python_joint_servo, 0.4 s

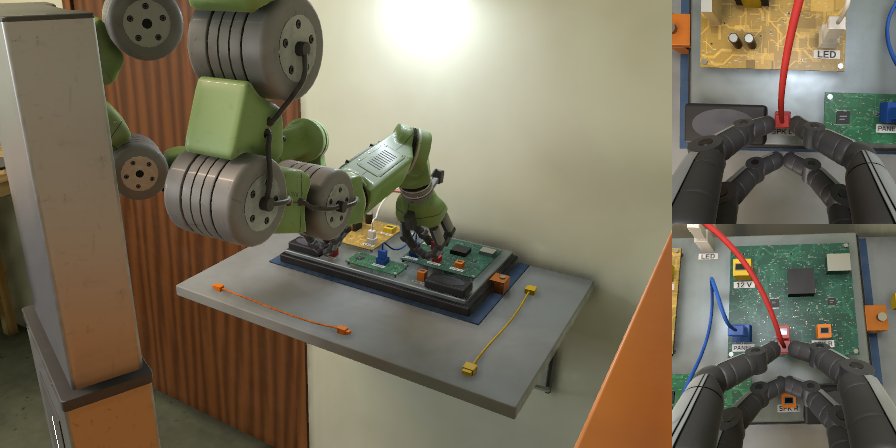R joints -25 -23 82 37 23 -83 116, 549 14 90, 40 17 -90, 39 -92 0, 4, tips 18 -9 146, 18 11 145, -18 5 145, -18 -4 145. L joints -10 -55 79 75 22 -102 155, 414 179 68, 26 12 -96, 39 -92 0, 10, tips 19 11 146, 18 -15 146, -18 -7 145, -18 7 145. Torso joints 826. Base. Camera -248 -852 618, 51 77 -38, 83 -55 0
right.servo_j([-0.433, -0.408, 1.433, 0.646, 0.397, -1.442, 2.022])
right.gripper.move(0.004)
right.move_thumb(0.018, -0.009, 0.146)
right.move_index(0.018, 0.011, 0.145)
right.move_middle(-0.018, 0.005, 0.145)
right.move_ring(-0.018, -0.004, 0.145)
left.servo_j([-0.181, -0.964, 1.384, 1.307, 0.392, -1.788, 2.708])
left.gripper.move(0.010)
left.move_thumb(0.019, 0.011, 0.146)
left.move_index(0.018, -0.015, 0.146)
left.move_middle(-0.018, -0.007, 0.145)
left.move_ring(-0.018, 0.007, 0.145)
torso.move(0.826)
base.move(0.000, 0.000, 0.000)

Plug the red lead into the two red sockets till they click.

right.servo_j([-0.433, -0.418, 1.464, 0.652, 0.410, -1.477, 2.034])
right.gripper.move(0.000)
right.move_thumb(0.018, 0.030, 0.117)
right.move_index(0.018, -0.043, 0.088)
right.move_middle(-0.018, -0.044, 0.094)
right.move_ring(-0.018, 0.044, 0.093)
left.servo_j([-0.142, -1.126, 1.461, 1.504, 0.475, -1.935, 2.724])
left.gripper.move(0.029)
left.move_thumb(0.019, 0.022, 0.146)
left.move_index(0.018, -0.023, 0.147)
left.move_middle(-0.018, -0.020, 0.146)
left.move_ring(-0.018, 0.020, 0.146)
torso.move(0.824)
